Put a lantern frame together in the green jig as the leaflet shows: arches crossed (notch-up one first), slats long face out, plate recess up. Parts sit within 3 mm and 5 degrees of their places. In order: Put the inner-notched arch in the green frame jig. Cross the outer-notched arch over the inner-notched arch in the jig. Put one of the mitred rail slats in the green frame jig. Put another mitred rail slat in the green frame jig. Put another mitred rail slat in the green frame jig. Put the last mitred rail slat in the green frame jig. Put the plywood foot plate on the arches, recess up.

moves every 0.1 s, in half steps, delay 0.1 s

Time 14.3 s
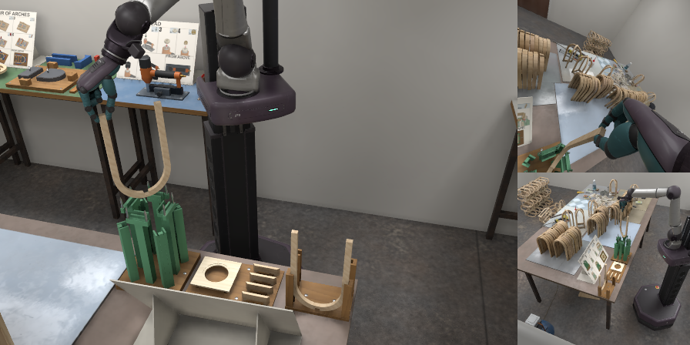C533 R404638522500600500412500452002t518535624i517559626m506545563r490543556l478542551e473562610

R501498502
hold
hold
R503518505502496501500
R503540505503492503500
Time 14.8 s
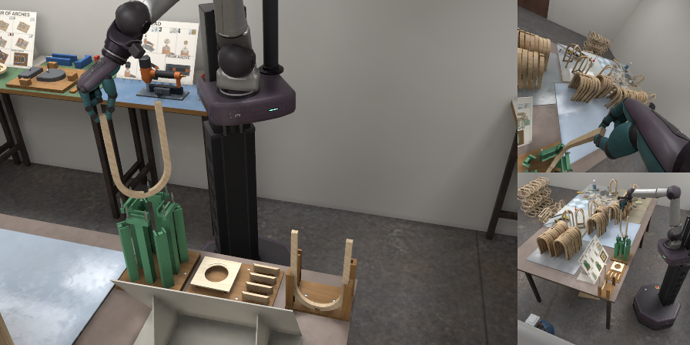C533 R404638522500600500412500452002t518535624i517559625m506545563r490543556l478542551e473562610

R503564505503490503500
R503580505501492502500
R501598504
R501614504500496500500
R501626502500498500500t502528488
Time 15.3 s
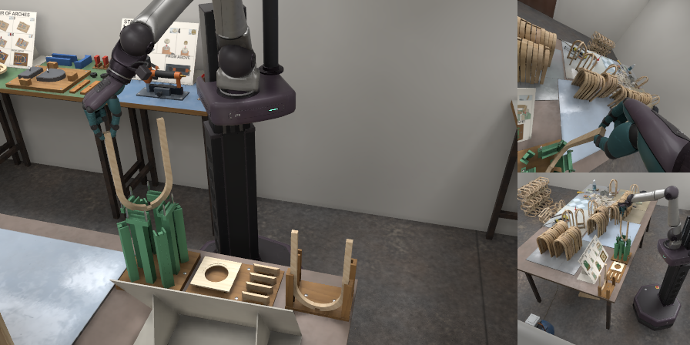C533 R404655523498600501415499447002t518535624i517559625m506545563r490543556l478542551e472564604

R501630502
R501630502
R501630504
R501630504
R501628504
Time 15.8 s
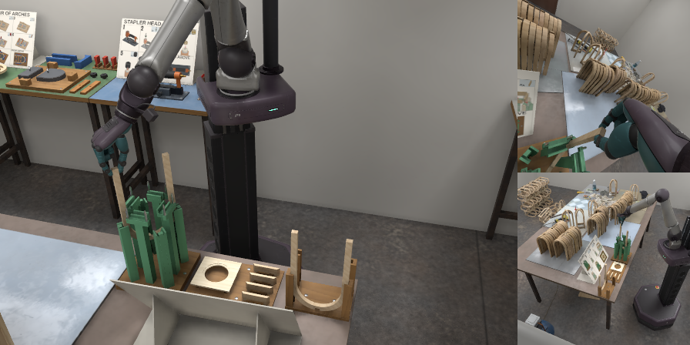C533 R404681523498600502415499447002t517535624i517559625m506545563r490543556l478542551e471571588

R501620504
R499606504
R499582504
R499560504
R501544502
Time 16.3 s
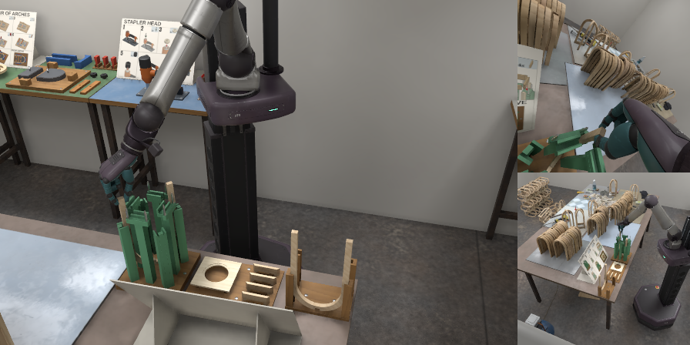C533 R404702523498600502415499447002t517535624i517559625m506545563r490543556l478542551e472582573

R501534502
R501522502
hold
hold
hold
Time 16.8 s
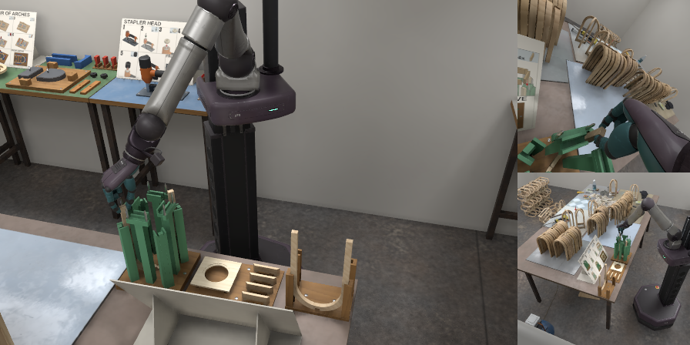C533 R404706523498600501415499447003t517535624i518560626m506545563r490543556l478542551e473586569

Rt501521492i503478490
R499498502t500507498i501492498
R499496502t500499500i499501500
R501492502t500497500i499503500
R501478502t500495500i500505500
R502458501t499493500i499507500m500498503r500498504l501498503
R511430499t498495500i498505500m500498507l500499503
R529412493500502500500m500498507r500498506l500499504
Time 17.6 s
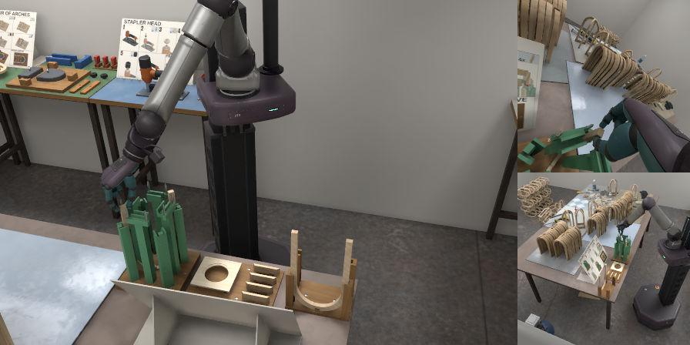C533 R405702523498600501415499447013t517527624i516567626m506543565r490542558l478541553e473582573

R570420486500508500500m500500503r500500504e559454551
R613442475500516500500i500499500m500500502r500500504
R644468467500524500500m500500502l501498503
R658482462500532500500r500500502l501498503
R662488461500538500500m500500502r500500502l501499503
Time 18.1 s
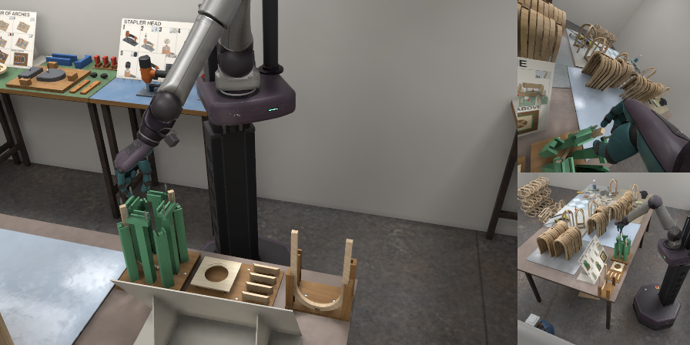C533 R422690518499600501411499455014t515526624i515568626m507542571r490541564l478539557e491577580

R662490461500542500500e614524508
R661492463500542500500m500501502r500499501e599528508
R661494463500542500500e586532505
R662494461500542500500
R662494461498540499500m500501501
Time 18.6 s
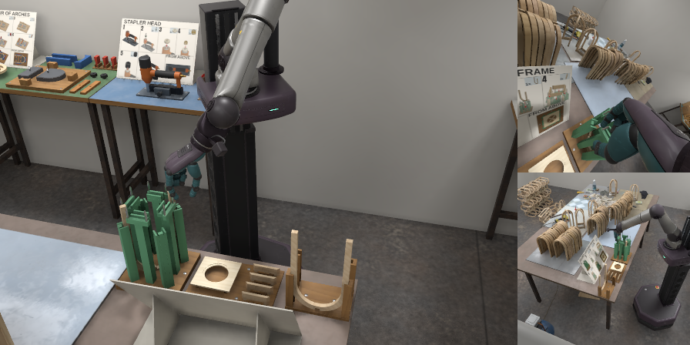C533 R455688511499600501402499482014t515526624i515567626m507543573r490540566l479539559e512583582

R662494461499540498500
R661494463499540498500
R662494461501542498500
R662496461501540498500
R662502461501536498500
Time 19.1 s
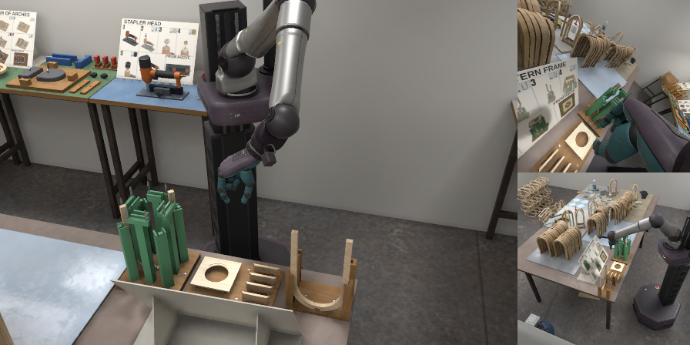C533 R488687503499600500401499511014t515526624i515567626m507544574r490540566l479539559e524593579

R653514463501530498500
R631542469501520498500
R598572477501512498500
R558586487
R524584494
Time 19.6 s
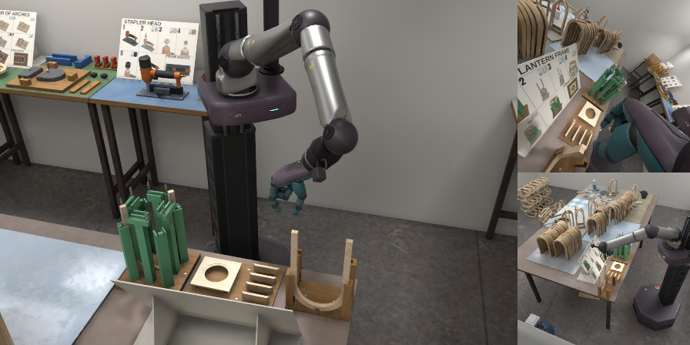C533 R514692497499600500404499527014t515526624i515567626m507544574r490540566l479539559e531607573

R507572498
R498560499
R498540499
hold
R498506501
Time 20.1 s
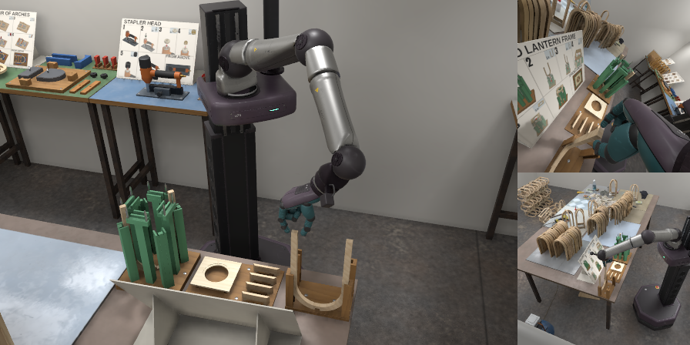C533 R518707496500600501404499528014t515526624i515567626m507544574r490540566l479539559e533617569

hold
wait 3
R494498500
hold
hold
hold
